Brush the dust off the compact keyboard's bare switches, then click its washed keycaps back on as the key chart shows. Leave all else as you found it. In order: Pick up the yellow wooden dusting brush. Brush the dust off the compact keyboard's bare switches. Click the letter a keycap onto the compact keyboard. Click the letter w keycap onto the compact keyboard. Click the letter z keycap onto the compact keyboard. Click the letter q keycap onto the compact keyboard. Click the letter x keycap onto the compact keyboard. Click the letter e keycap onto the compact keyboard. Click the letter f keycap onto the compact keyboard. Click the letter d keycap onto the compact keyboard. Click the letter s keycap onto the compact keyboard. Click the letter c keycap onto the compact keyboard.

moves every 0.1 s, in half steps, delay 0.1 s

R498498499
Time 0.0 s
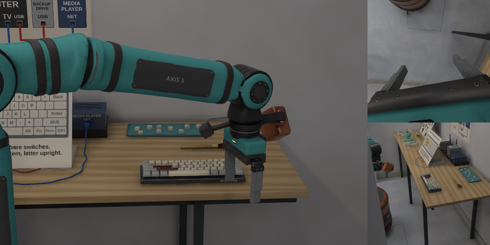C519 R533641556500600500463500593110

E491503
E467509
E433519
E398528
E371536
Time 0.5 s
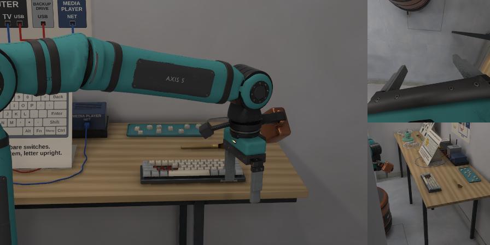C519 R532641556500600500463500593110

E358540
E359540
E376535
E406526
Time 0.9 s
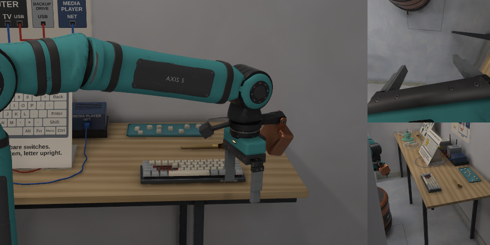C519 R532641556500600500463500593110

hold
hold
hold
hold
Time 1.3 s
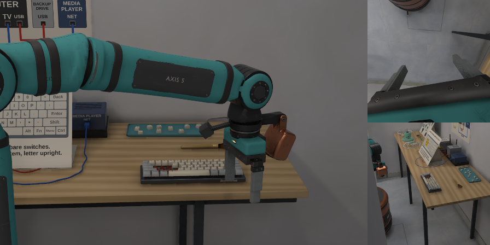C519 R532641556500600500463500593110

hold
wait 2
R495478517504498491488
R491454538508494480463
R483422569516488465500
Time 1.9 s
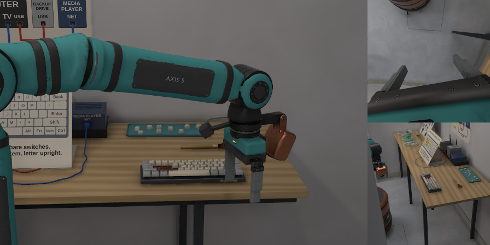C519 R532641557501600501463500593091

R479398593522484451468
R477388610530480441500
R474386620534478434484
R471396624539478434500
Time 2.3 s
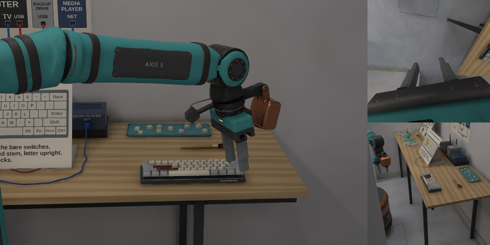C519 R530626571525596512455500589038

R470406622538478436500
R473424606534482448500
R478442584528486461500
R485466554518490476500
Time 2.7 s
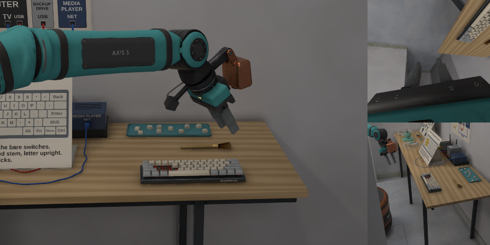C519 R526613589551580532446501584036

R491482528
hold
hold
hold
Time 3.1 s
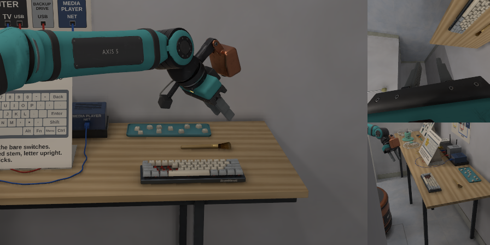C519 R525610594556574538443500582036

hold
hold
hold
R498496496
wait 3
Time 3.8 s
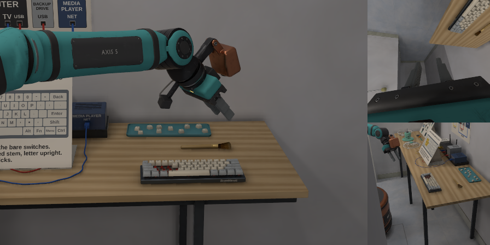C519 R525610593556574538443500582036

hold
B502501504
B507506515
B515513531
B524520547
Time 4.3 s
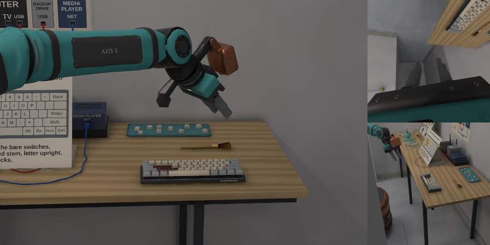C519 R522609601554574541440500580036

B530525560
B534529570
B536532576
B536533576
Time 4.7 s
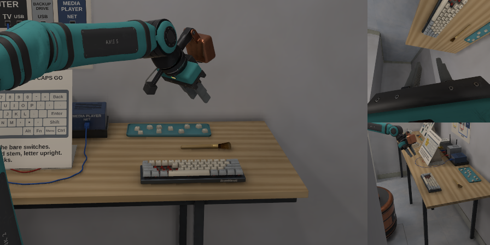C519 R506610636546574550426500568036

B534531572
B531527564
B525521552
B518514537
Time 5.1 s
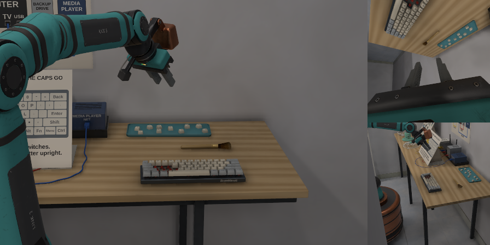C519 R484610668536574557416500553036

B509507519
hold
hold
hold
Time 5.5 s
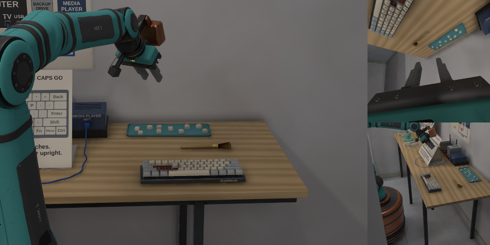C519 R479609672534574558414500551036

hold
R516512516500510500500
R534526534500522500500
R558552563500538500500
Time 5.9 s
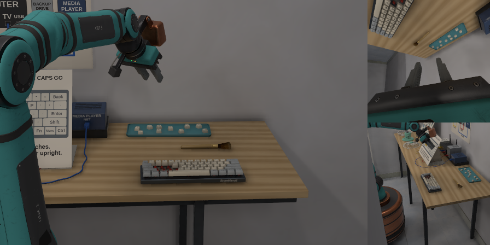C519 R481611674536574557416500554036

R578572585500552500500
R590590596498564501500
R595602601498570501500
R593610596500572500500
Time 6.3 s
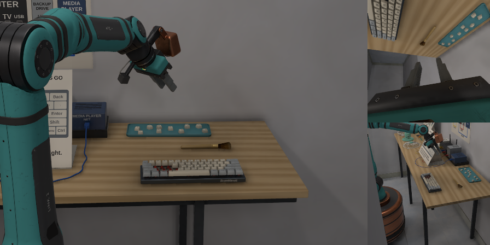C519 R493623687550575543435500576036

R591620594498572499500
R586626590500568497500
R582630586501562498500
R575630581501556498500
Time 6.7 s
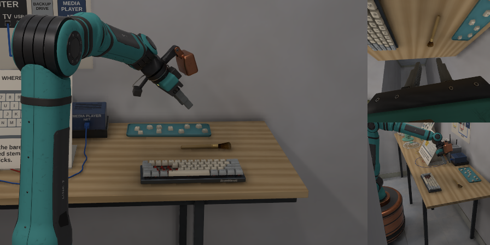C519 R507642702562575522466500594036

R568624571500548500500
R555604557500538500500
R538580541500528500500
R523548522
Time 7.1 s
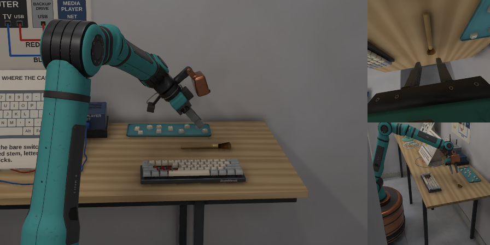C519 R516660712565575508488500599036

hold
hold
hold
R500500498
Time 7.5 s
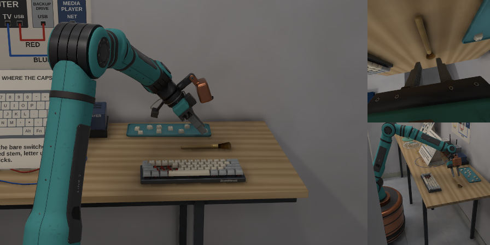C519 R517663713566575506492500600036

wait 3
R500496498
R498496498
hold
hold
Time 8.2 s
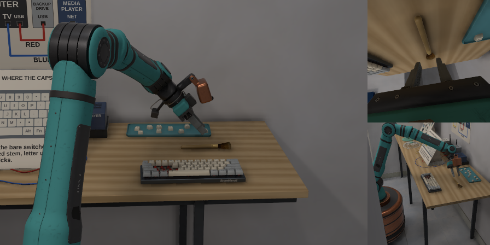C519 R517663713566575506492500600036

R514512501500500500497
R526528506500502500496
R526534506500502500497
R518534504
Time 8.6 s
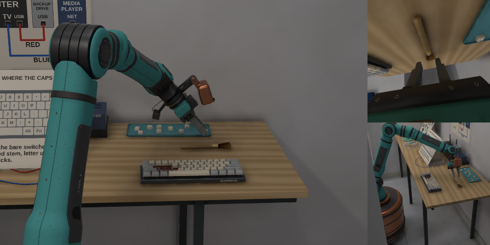C519 R520666714566575505492500600030

R506536498500500500497
R502546496
R500548498500500500497
R500542498
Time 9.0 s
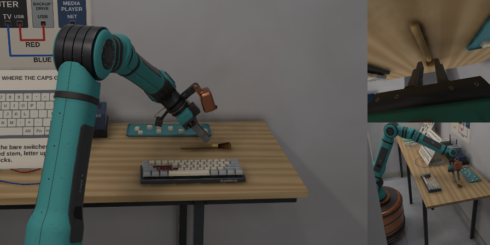C519 R521673714566575505492501600024

R500526498
R500514498
hold
hold
